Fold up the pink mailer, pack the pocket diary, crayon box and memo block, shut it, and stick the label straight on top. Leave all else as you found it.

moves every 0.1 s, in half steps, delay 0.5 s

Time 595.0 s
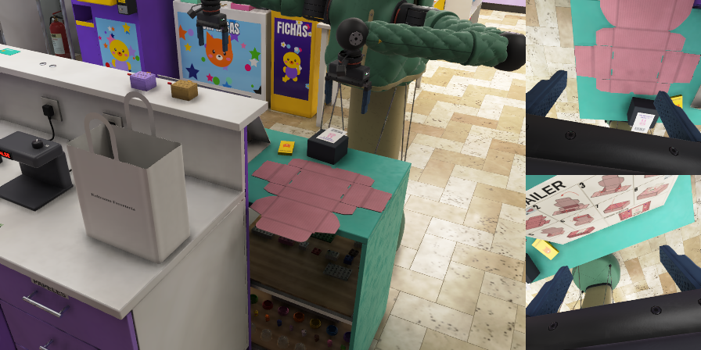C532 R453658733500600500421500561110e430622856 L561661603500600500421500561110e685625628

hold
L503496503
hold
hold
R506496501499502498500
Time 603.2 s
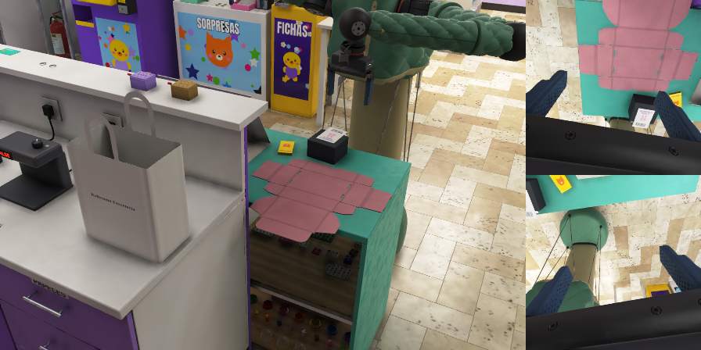C532 R489621732508598519408500539110e441589838 L566657601501600500421501562110e689620625

B486557490
B486559490
B485561490
B485560490
B485560490
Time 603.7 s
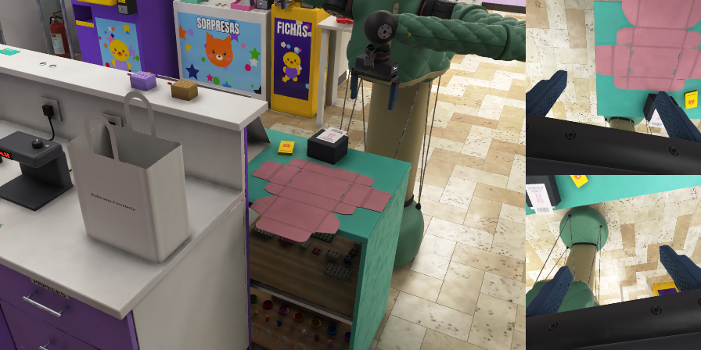C532 R509621726509598519409500541110e465589833 L582657593500600500423500564110e706620613

B486558490
B487555491
B488550492
B489545492
B490539493
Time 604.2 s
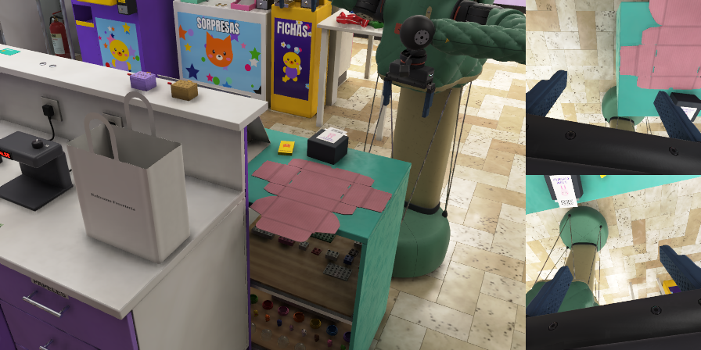C532 R537621716509598519410500545110e496589826 L604657581500600500425500567110e729620596

B492531495
B494523496
B496516497
B498508499
hold
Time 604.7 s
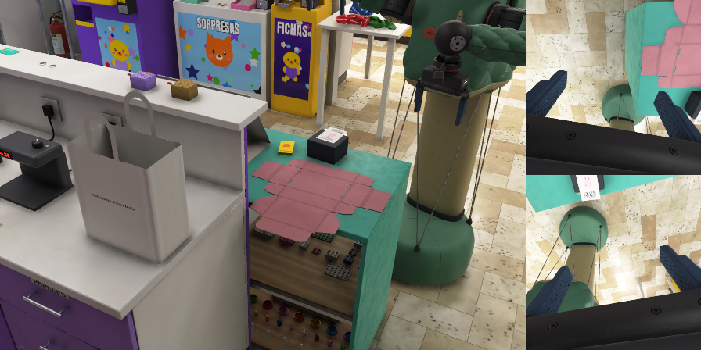C532 R558621708510598519412500547110e520589819 L621658570500600500427500569110e746620582

hold
hold
hold
R494532477500500500460 L486524534500514500460
R483570455 L468552567500528500500
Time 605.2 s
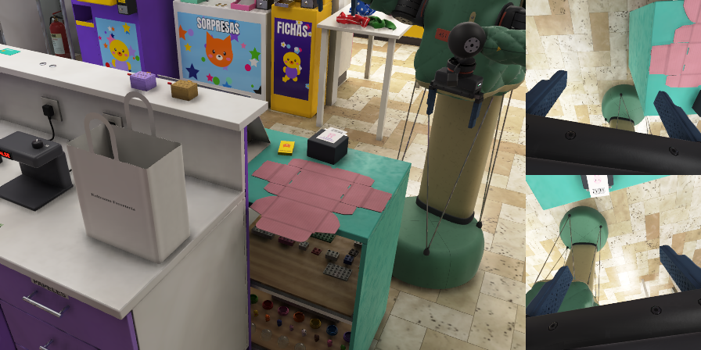C532 R564621705510598518412500548110e527590817 L626657568500600500428500569110e751620578

R474588444e484526442 L456566578500534500500
R473586442 L455564579500536500500
R477582446 L458558579500536500500e446520497
R480582449 L461560582500534500500
R481582448 L461558582499534501500
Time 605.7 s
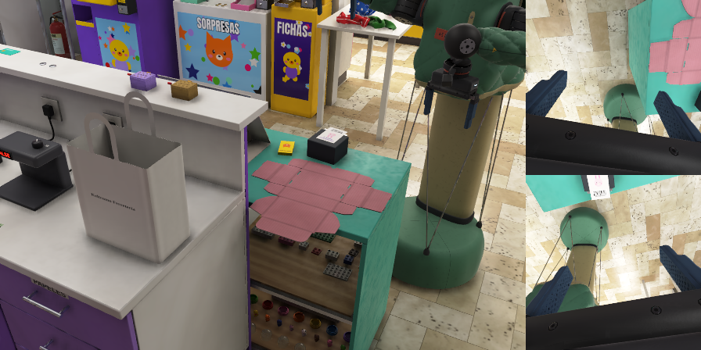C532 R562628701510598519412500548104e526592812 L623663575500600500435500576097e748623578

R479582445e488532435 L459562581501534501500
R480584444e491530432 L459562578501534501500
R479584442e493534434 L459562578500536500500
R479584445e495538431 L459562578500534500500
R477580446 L459560578501534501500
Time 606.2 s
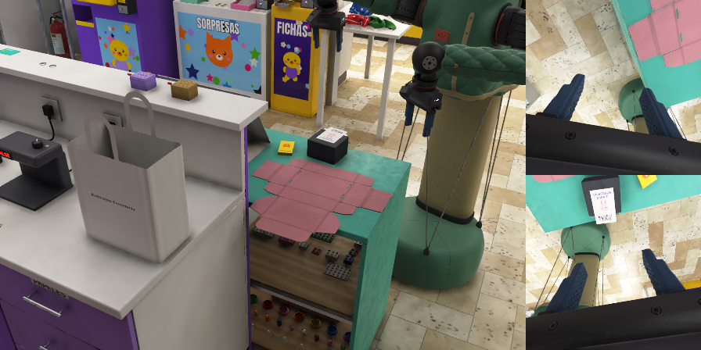C532 R555652685511598519412500548070e522600799 L611680596501600499463501593070e736628577

R479580445 L461560579501534501500
R480582444 L461560579499534501500
R479582445e503546429 L462560578500534500500e424534517
R479580445e507544428 L461560577501534501500e424534523
R480582444e507548425 L461562579501536501500e422538522
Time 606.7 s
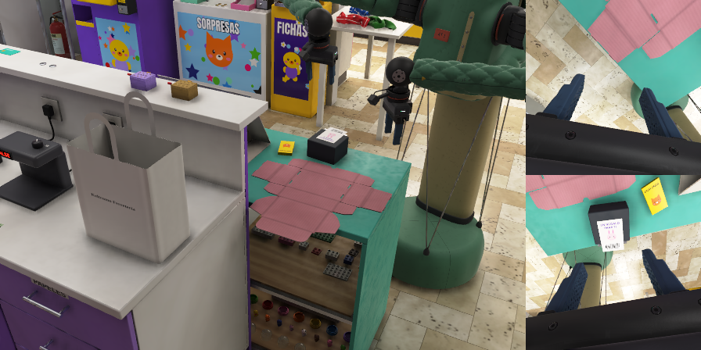C532 R548675670511598519412500548070e521608784 L599698616500600500495500600070e719636578

R480584444e510556425 L459562578499534501500
R479582442e514554421 L459562578499534501500
R479582442e517554424 L462558572500532500500
R480580444e520558424 L478532545501520501500
R481578448e521562428 L496510518
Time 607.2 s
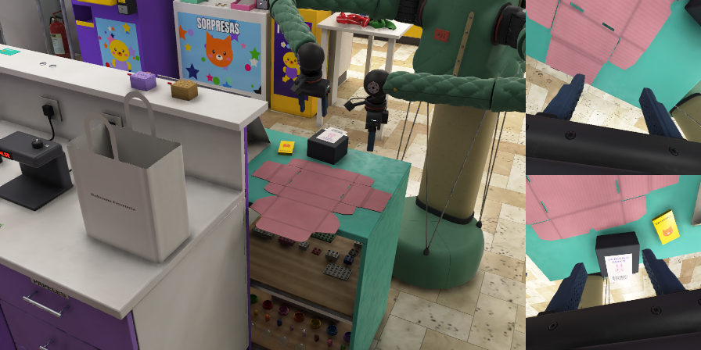C532 R542698654511598519412500548070e521618768 L588715637500600500528500596070e701645583

R490546468e517542446
R499510487
L504496501500500500500
R501494501499500501500
hold
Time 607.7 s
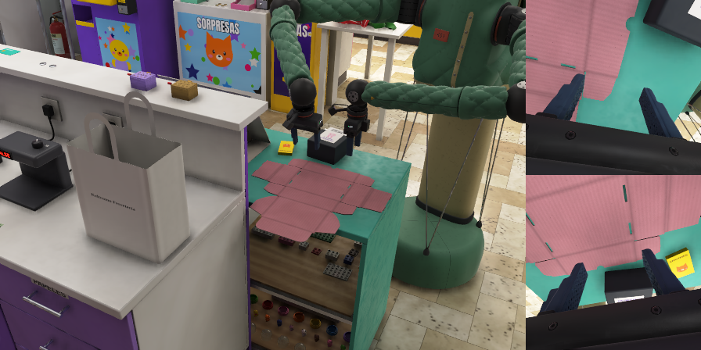C532 R536723638511598519412500548070e525631751 L580727652500600500548500588070e687651588

hold
R503498497
R504496496 L504496499
hold
hold
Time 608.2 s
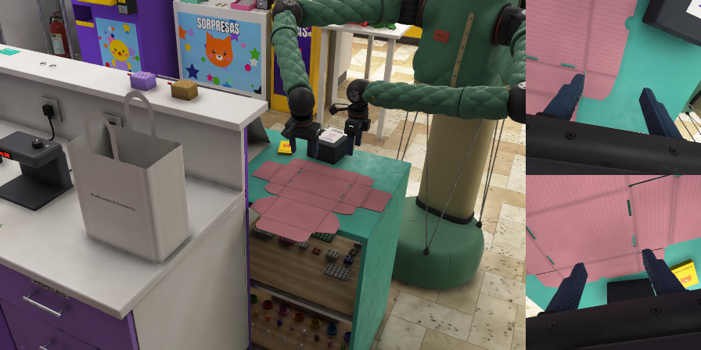C532 R535723638510598518412500548070e526632750 L580727652500600500548500588070e687651588

hold
R504526490508500497500 L484528510494500503476
R507554476517500491500 L469560517490500504500
R510570470523498489500 L465574519490500504500
R508566472520500489500e546564408 L470568516492500506500e459536527
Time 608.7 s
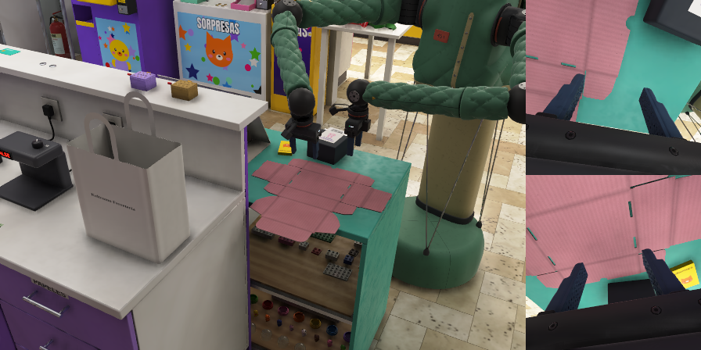C532 R536723637510598518412500548070e526632749 L580727651500600500548500588070e688651588

R511566480517500491500 L483562511
R510562490511500494500 L496550507497500503500
R508548497 L501528504
R503532500501500501500
R501518501 L501498501
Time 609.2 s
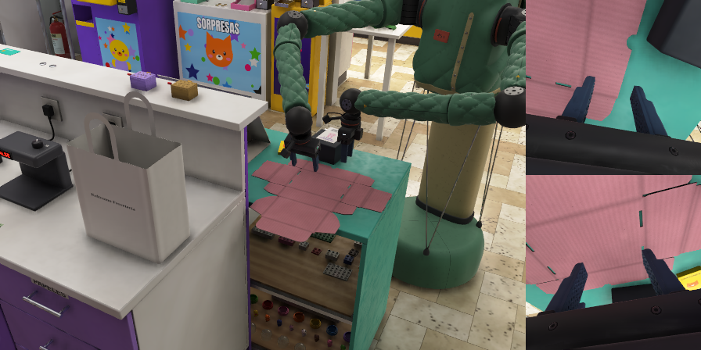C532 R537737631518593532412500548070e532643734 L573742655497600493548507588046e679658593

R501514501
R501512501
R503512503
R503516503e517520477
R504522504
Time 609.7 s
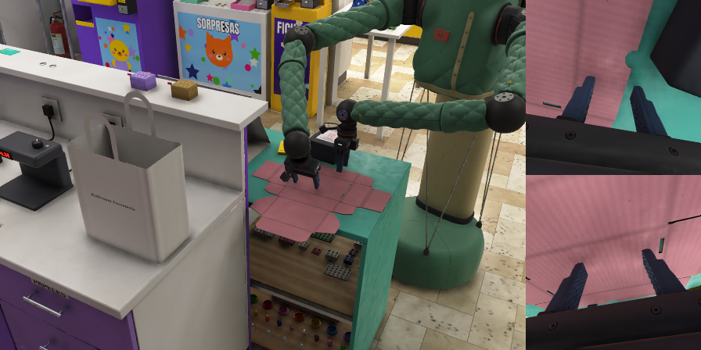C532 R538749630520591537412500548070e537652728 L572749655496600492548509587046e677662594

hold
hold
hold
R504524507 L499510496
R504526507 L494518492499498501500
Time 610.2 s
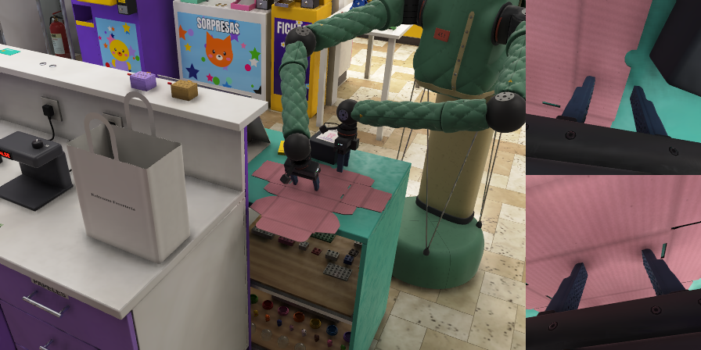C532 R538751630520591537412500548070e537652727 L572749656496600492548509587046e677662595

L491514486
L490502482
L493498484500500500500
L496496487
R506526508 L494488489
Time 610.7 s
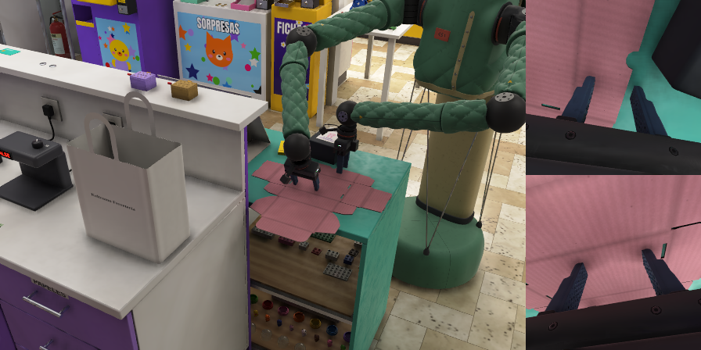C532 R538751630520591537412500548070e537652727 L572751655496600492547509588046e677664595

L494482489
L494476489
L493474487
L491472486e496484499
L493476487e496484499
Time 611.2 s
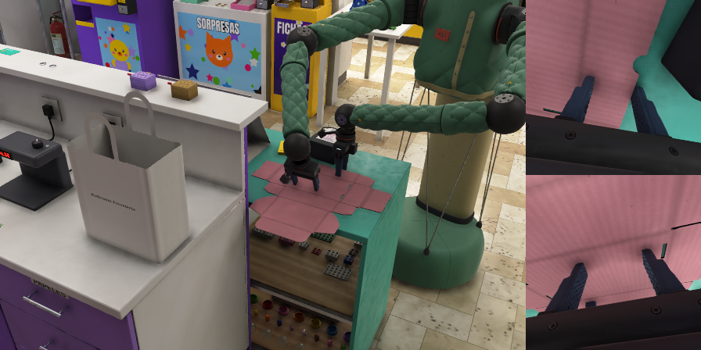C532 R538751630520591537412500548070e538653727 L571751653497600493548507588048e677664595

L501498504
L510522521
L509530520
L504524507
L497512492
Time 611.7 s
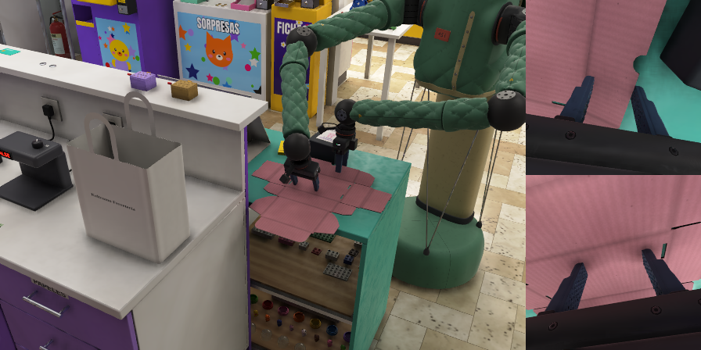C532 R537751630520591536412500548070e537653727 L570746652497600493548507588048e677660594

L494500483499500501500
L493490482494500503500
L494480489489500506500
L494472486480500511500
L491468483475498514500e489470500
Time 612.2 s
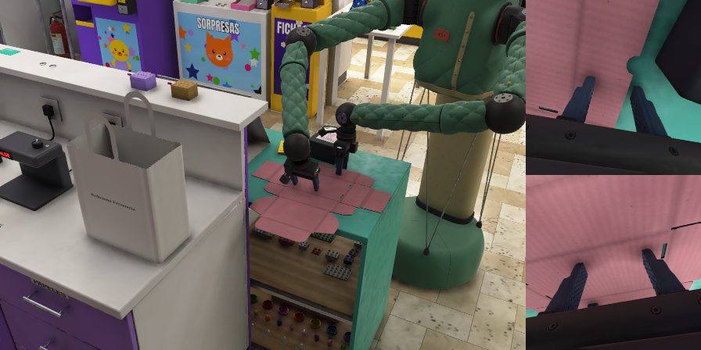C532 R537751630520591537412500548070e537652727 L571752654496600492547509588046e677664595

L487468476473498516500e489468500
L483466469473498516500e486470503
L480470458480498511500
L477472455
L474474446500500500500
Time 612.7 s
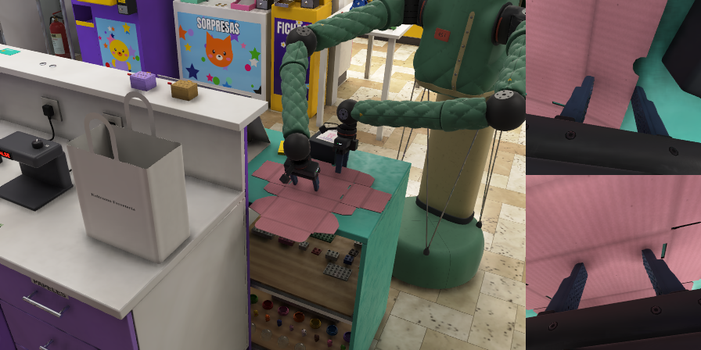C532 R537751629520591536413500549070e537653727 L570746652489597479546524585048e676659595

L473478445503500497500
L477486449496498501500
L481498459484498507500
L484504468476500513500e483496509
L486510472473500516500
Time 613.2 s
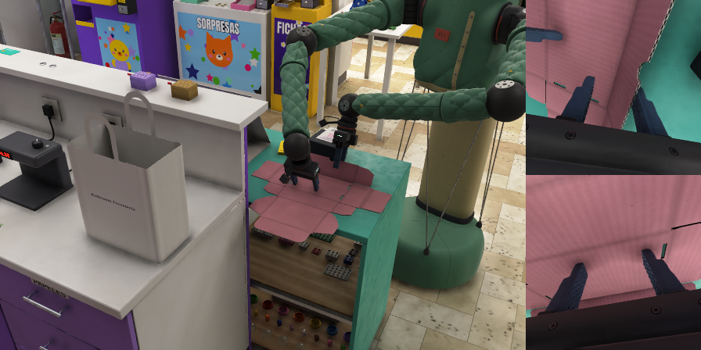C532 R537751629520591536413500549070e537652727 L564739641484594471545533583047e676653594

L490516476480500511500
L494518483
L499512490
L501508493500500497500
L507500504511500491500
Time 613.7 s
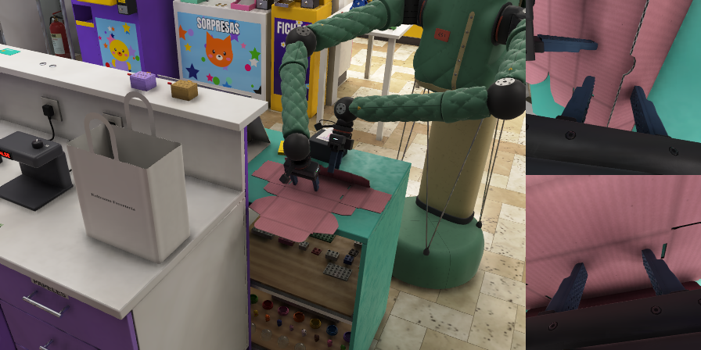C532 R537751629520591536413500549070e537652727 L559740633477587458541548577046e675651594

L514492517521500487500
L520488525528500486500
L523492528531500483500e508512497
L527500527531500483500e507516499
L528508528531500483500
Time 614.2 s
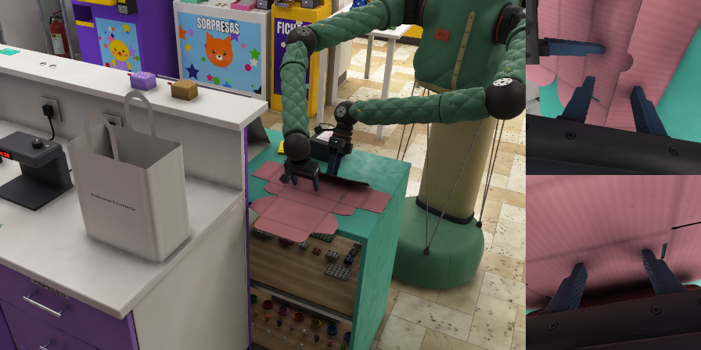C532 R537751629520591536413500549070e537652727 L559741632478589460542546578046e675652594

L531514528531500483500
L531514525530500484500
L518506515518500490500
L507502507
hold
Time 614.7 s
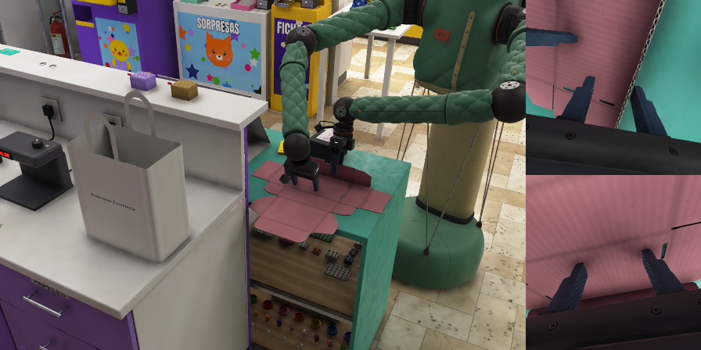C532 R537751629520591536413500549070e537652727 L566742640494599489547513587046e679655592

L501498501500500500460
L501498501500500500460
L500498500500500500460
L500498500500500500460
hold
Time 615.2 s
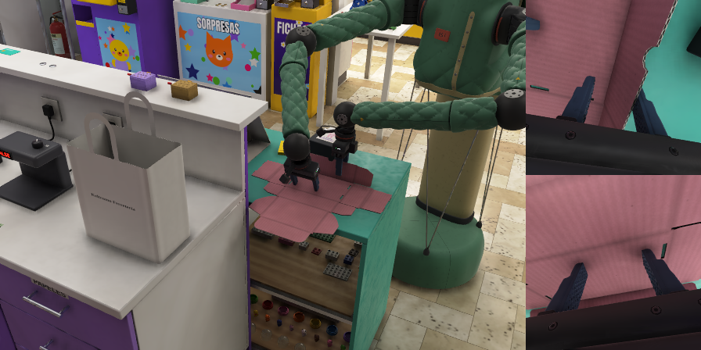C532 R537751629520591536413500549070e537652727 L569743642500600500547500588046e681659592

hold
R507522510
R504504507
R503486503
R501482501
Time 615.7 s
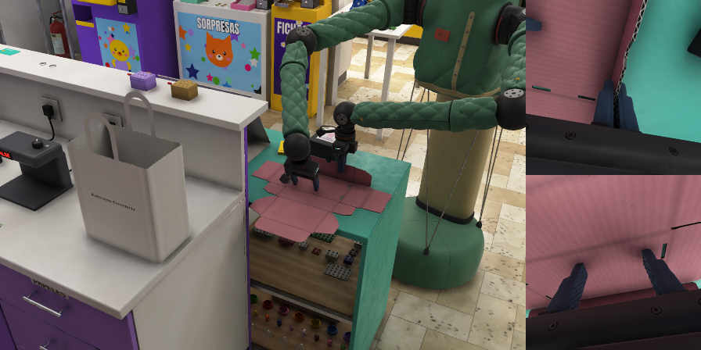C532 R537751629520591536413500548070e537652727 L569743642499600499548501588003e681659592

R501486501500498500500
hold
R503496503
hold
hold
hold
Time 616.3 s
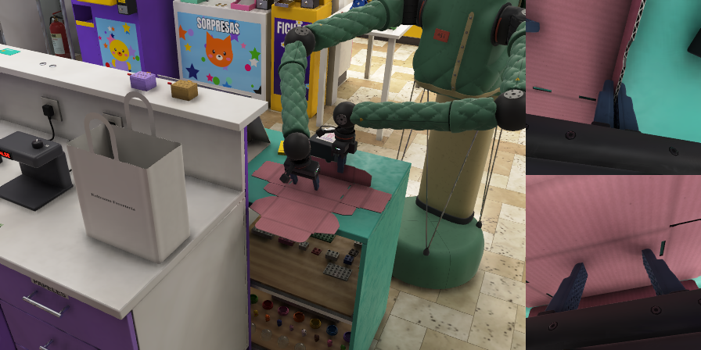C532 R537749629520591537412500548070e537651728 L569743642500600500548500588002e681658592

L503500503
hold
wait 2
R507498496500504500500 L510498490500504500500
R511498489500508500500 L517498477500508500500
R511498483500514500500 L524498459501514499500
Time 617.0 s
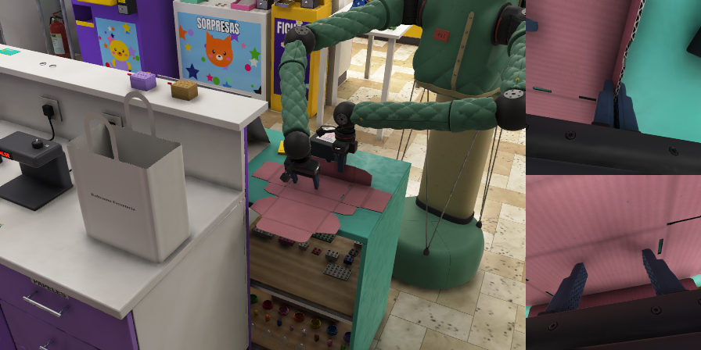C532 R537749630520591537412500547070e537651728 L569743642500600499547501588002e681658592

R508496480500518500500e524518467 L530498448501518499500e528496486
R515496476500520500500 L532498442500520500500
R523496472499520501500 L531498446499520501500
R527498470500522500500 L531498443500520500500
R525498472500522500500 L529498442500520500500
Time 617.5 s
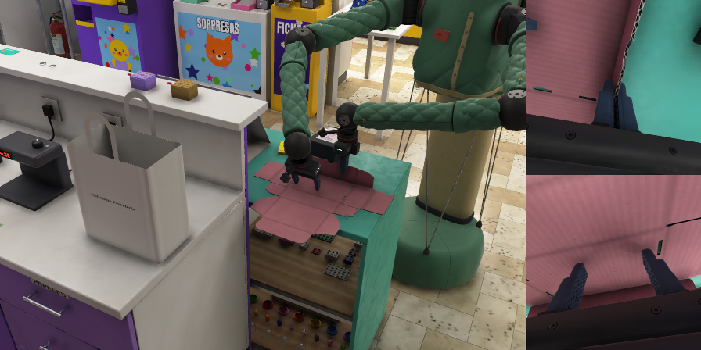C532 R539749627523591536416500554070e538652726 L573743636500600500555500584002e685658590

R527498470500520500500 L528498443500520500500e530498490
R528498469500520500500 L528498443500520500500
R527496470499520501500 L527498445500518500500
R525498474499520501500 L524498450500518500500
R517504486e525520469 L515498470
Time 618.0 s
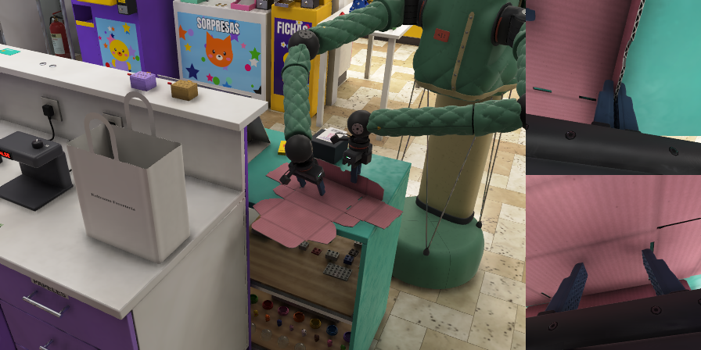C532 R545749619529591531428500570070e541654722 L581743620500600500570500572002e697656585

R507510499e523520474 L506498491
R501512504e520522480
R500512506 L499498504500500500540
R500514506500502500500 L499498504500500500540
R501520504 L500492503500500500540
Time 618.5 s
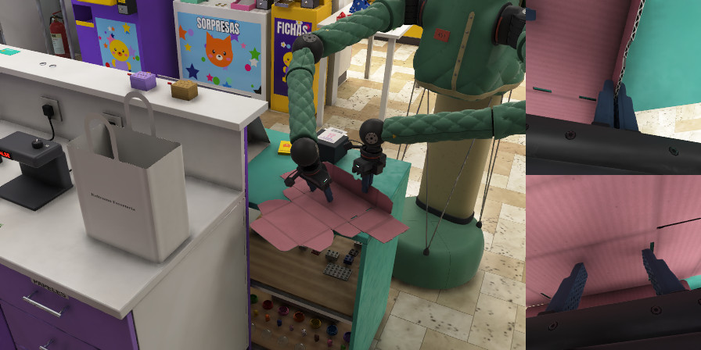C532 R550750612533591526439499579070e544656718 L586743608500600500579500561002e706654582

L507464496501494501537
L513436490501486504500e516476493
L517442486500476508500
L517462489499468510500
L520478491499466510500
